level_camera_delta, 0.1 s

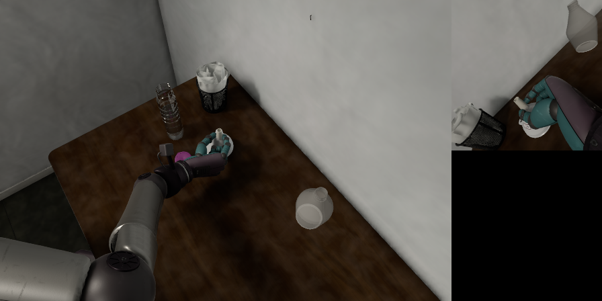R -42 771 492, 18 29 94, 98 7 -21, 4, tips 15 35 124, 16 62 125, 7 45 63, -10 42 56, -22 42 51. Camera 851, -2 86 51, 100 3 0

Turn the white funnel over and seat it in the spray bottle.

R508464493508505518497t500509497i501489497m500499501r500500500l500500500
